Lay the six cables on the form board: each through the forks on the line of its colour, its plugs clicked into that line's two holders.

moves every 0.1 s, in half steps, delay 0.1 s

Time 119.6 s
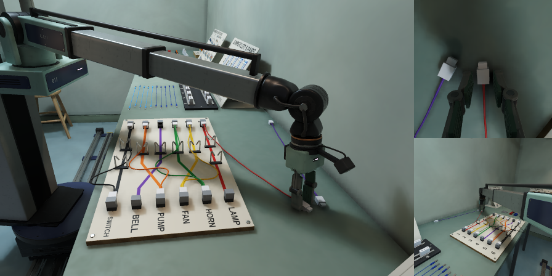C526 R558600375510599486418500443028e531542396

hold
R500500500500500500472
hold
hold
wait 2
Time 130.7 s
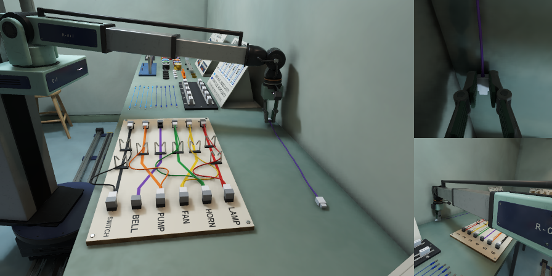C526 R560596494506600500400506495016e533539498

R387456447500496500500
R378476443500496500500
R373494442500496500500
R373500442501494502500
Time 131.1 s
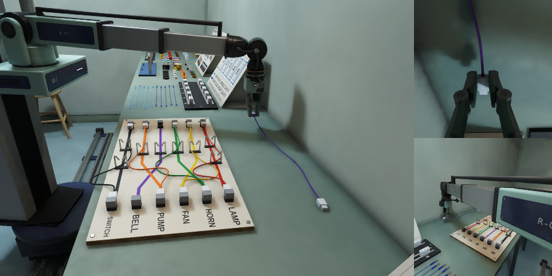C526 R541588486507600500400507493016e515531491

R373500442
R373500442501496502500
R372500445500496500500
R369500448500496500500
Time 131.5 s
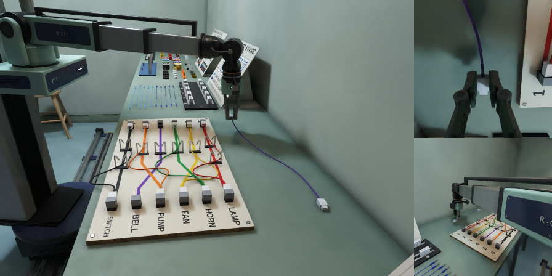C526 R520588477506600501401506490016e494531483

R368500452500496500500
R366500459498496501500
R365500464498496501500
R364500466498494501500
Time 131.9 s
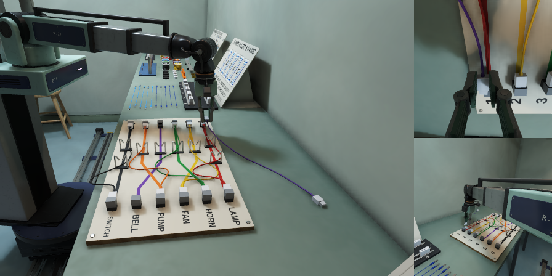C526 R497588469507600501401507488016e472531476

R364500466
R366502467501496502500
R368508469501496502500
R380518474501496502500
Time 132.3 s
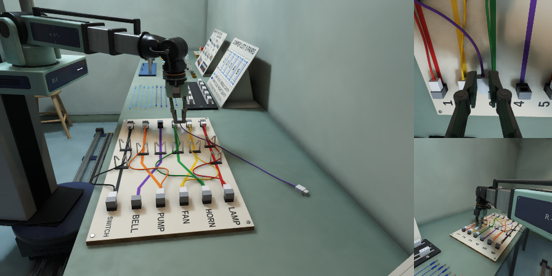C526 R474589464507600501401507485016e449531473

R415528487
R453534503
R483528507
hold
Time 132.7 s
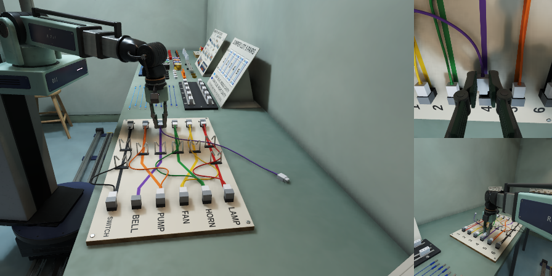C526 R460593462506600501402506484016e434534471

R501504502
hold
hold
R500500500
R498500501
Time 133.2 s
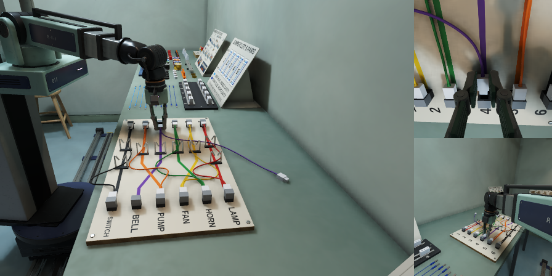C526 R460594463506600501402506484016e434536472

R499500504
R498500509
R498500513
R495500518
R494500523
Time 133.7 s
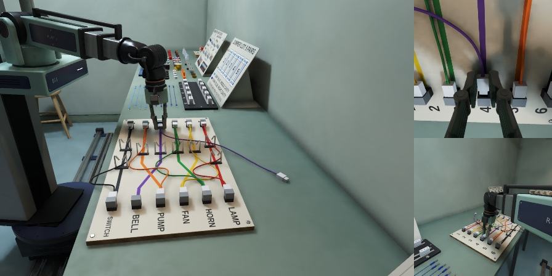C526 R460594464506600501402506484016e433536473

R495500526
R496500528
R496500528
hold
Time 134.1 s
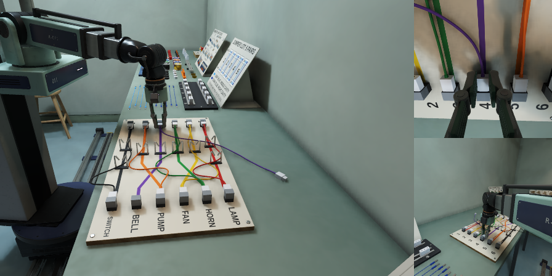C526 R459594467506600500402506484016e433535476

hold
hold
R499502504
R500502494
hold
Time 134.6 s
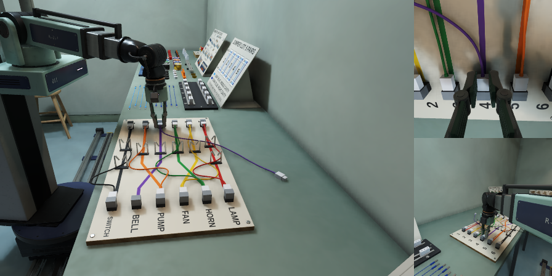C526 R459594467506600499402506484016e432535477

R500500494
R501500496
hold
hold
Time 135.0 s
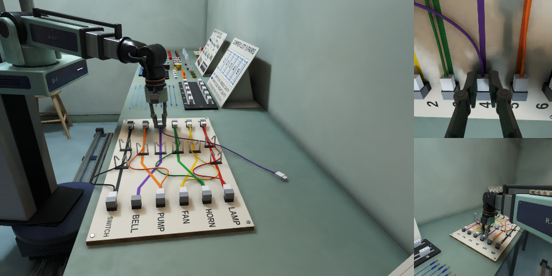C526 R459594467506600502402506483016e433535475

R500500500500500500500
hold
R499500498
hold
R500500500
hold
hold
hold
R500500500500500500512
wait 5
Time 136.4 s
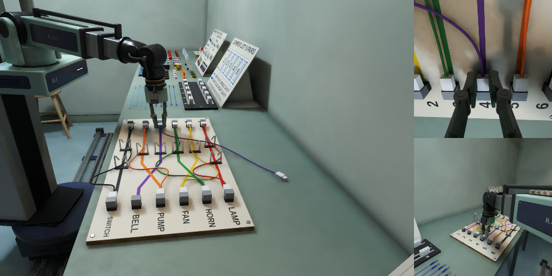C526 R459594467506600502402506484016e433535475

hold
hold
R501492498
R510460491498494501500
R527432478498488501500
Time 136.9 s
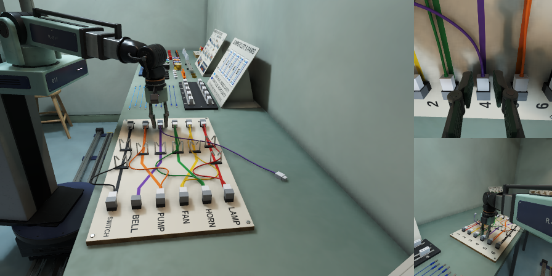C526 R459594466506600502402506483028e433534475

R567432452498482501500
R606456428499478502500
R637482411499476502500
R648494406499476502500
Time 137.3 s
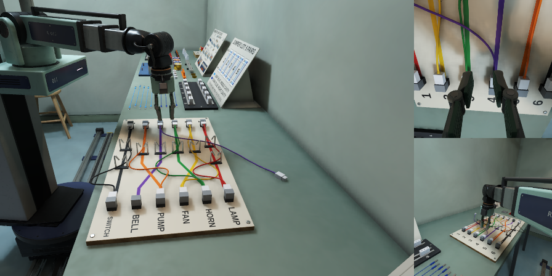C526 R468584460505600501403506475028e442527469

R649498404499476502500
R647500404499476502500
R649500404499476502500
R648502406498476501500
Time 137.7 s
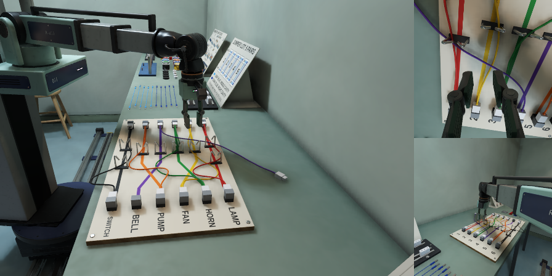C526 R496583441503600501408503460028e475526449

R647500404498476501500
R647500404498476501500
R647500404499476502500
R647504404499476502500
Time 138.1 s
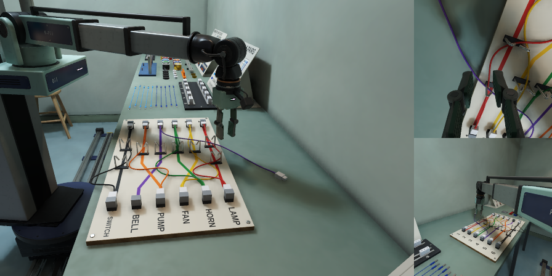C526 R517583427502600501414502449028e494527437

R642516408499476502500
R632530415498478501500
R602538436498482501500
R570538455498488501500
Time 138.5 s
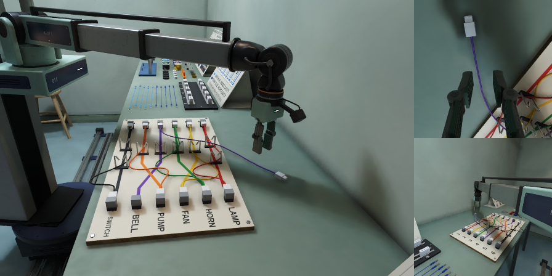C526 R541586411500600501422501437028e519528421

R537524477
R516512489499498498500
hold
hold
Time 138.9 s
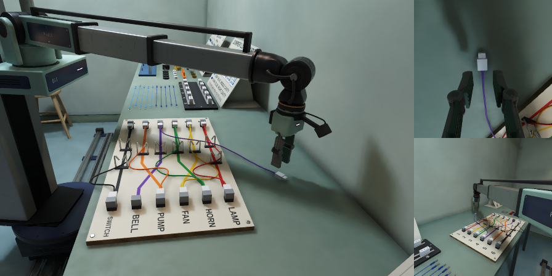C526 R551591405499600500426500433028e529533416

hold
R500504500
R500524500
R502546499500502500500
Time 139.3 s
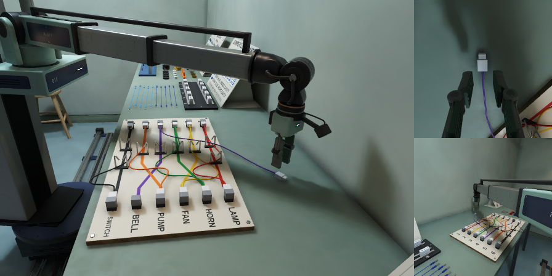C526 R551591404500600500426500433028e528533416

R502558499
R502550499
R500532500
hold
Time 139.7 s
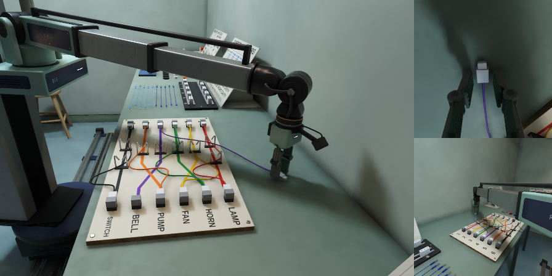C526 R551600404500600500425500434028e529541416

hold
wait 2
R501500502500500500472
hold
hold
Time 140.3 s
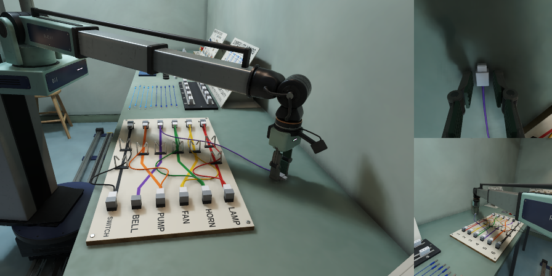C526 R551601405500600500425500434025e529542416

R500500500
hold
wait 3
R498464501500502500500
R494428502500504500500
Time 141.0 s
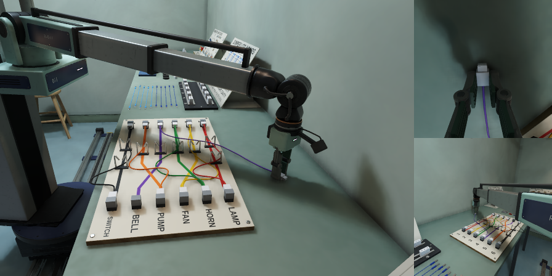C526 R551601405500600500425500434016e529542416

R491388505
R488372503500506500500
R486362502500506500500
R482360501500506500500
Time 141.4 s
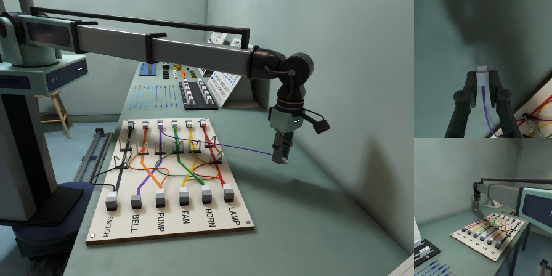C526 R550586405500600500424500435016e527528417

R479360500500506500500
R475366493501508502500
R459394464501512502500
R441430431501518502500
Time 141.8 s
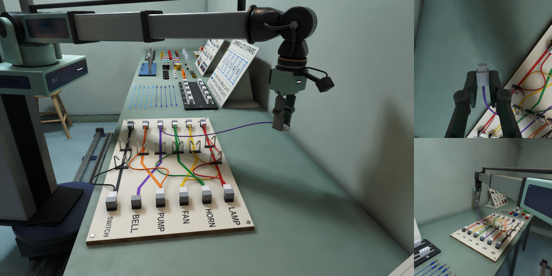C526 R546559405500600500421500439016e523503416

R423466405500522500500
R412486396500524500500
R405496398500526500500
R397498402500526500500
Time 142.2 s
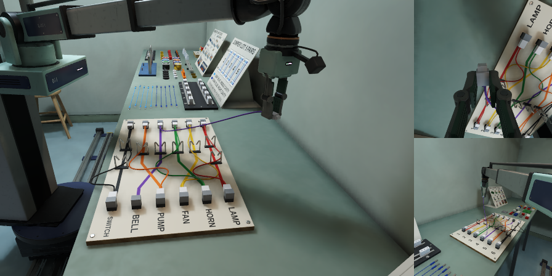C526 R535553392500600500415500448016e514499405

R391498408500526500500
R386498414500526500500
R382500421500524500500
R378500429500524500500
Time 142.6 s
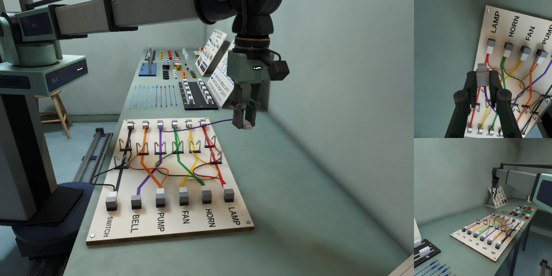C526 R516552376501600501408501462016e497499391

R374500438498524501500
R372502443499526502500
R375520446499522502500
R387542445501518502500
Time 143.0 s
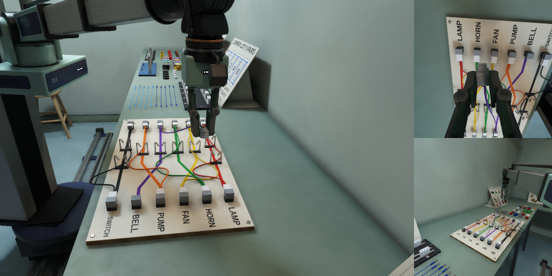C526 R492552364500600500403500477016e472499380

R417576449
R449604452500506500500
R478626460
R492632471
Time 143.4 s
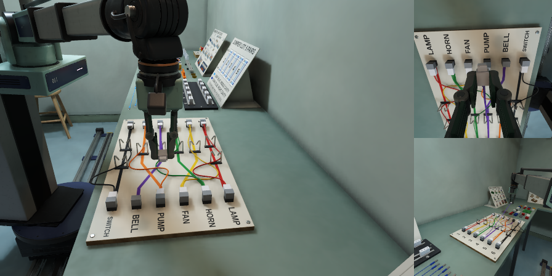C526 R479566356500600501401500484016e462513373

R482614503
R463588539
R439556578
R426536600
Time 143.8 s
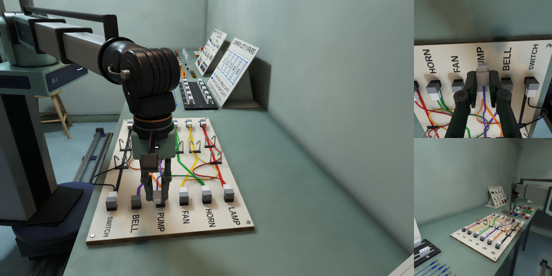C526 R475584357500600500401500484016e457528378

R424532605
R432534596
R454540559
R479542522
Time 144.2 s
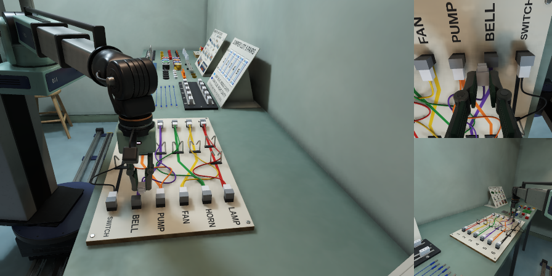C526 R464589372500600500401500484016e447532391

R497530497
R502516493
hold
hold
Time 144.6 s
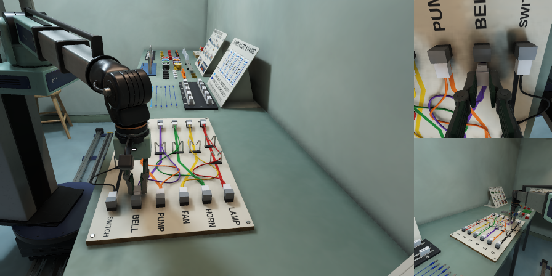C526 R462595375500600500401500484016e445536393

R499500498
R500500494
R501500487
R501500483
R503500480
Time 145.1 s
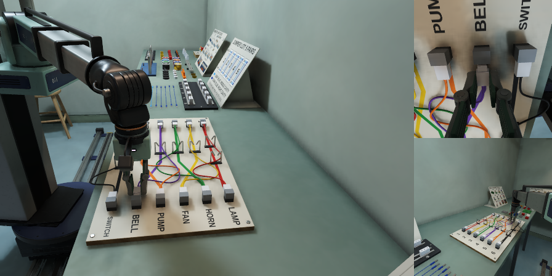C526 R462595374500600500401500484016e445536393

R504500478
R506500476
R504500472
R505502474
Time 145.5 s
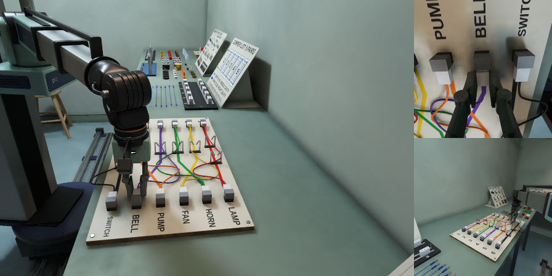C526 R462595372500600501401500484016e446536389

hold
hold
R502502493
R501502502
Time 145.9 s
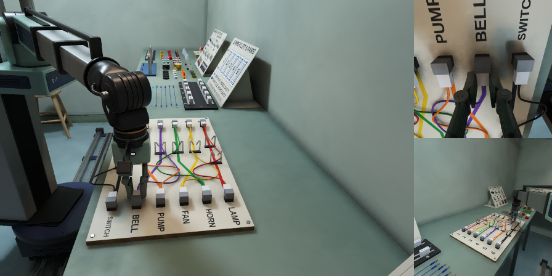C526 R462595371500600502401500484016e446536388

R499502504
hold
hold
R498500501500500500512
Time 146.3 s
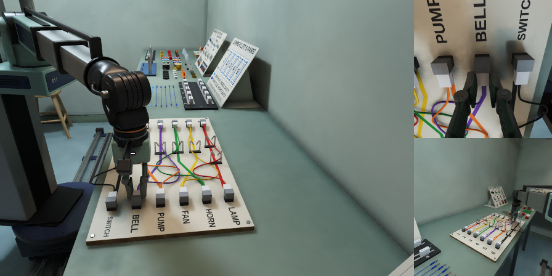C526 R462595371500600500401500484016e445536390

hold
hold
hold
R502480499
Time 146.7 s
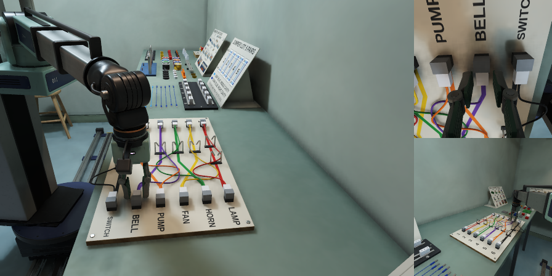C526 R462595372500600500401500484028e445536390

R503446497
R514410484
R531388464
R546384443
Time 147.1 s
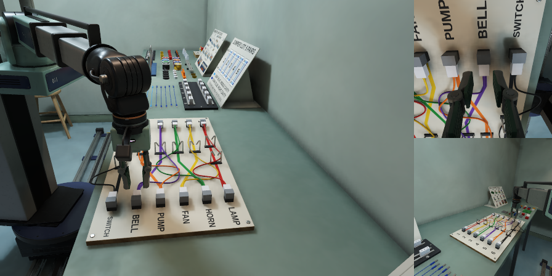C526 R463585370500600500401500484028e446530390

R558388432
R554404435
R545426448
R529452465
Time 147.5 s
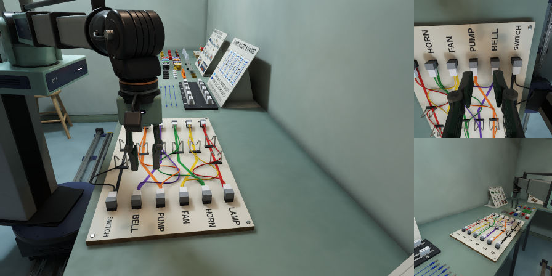C526 R472567359500600500401500484028e454513379

hold
hold
hold
hold
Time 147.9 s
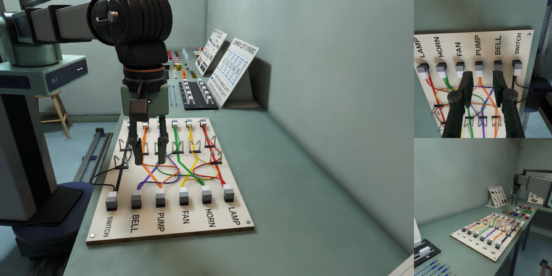C526 R475562356500600500401500484028e458508375

hold
hold
hold
hold
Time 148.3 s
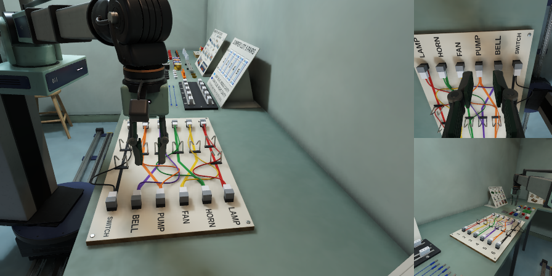C526 R475563356500600500401500484028e458508375

hold
hold
hold
hold
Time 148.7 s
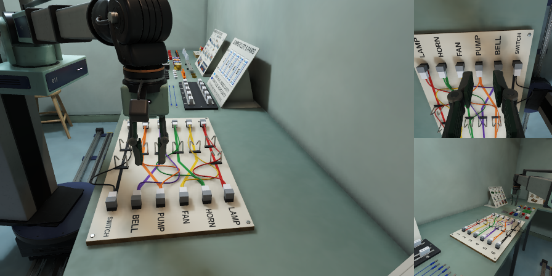C526 R475563356500600500401500484028e458508375

done
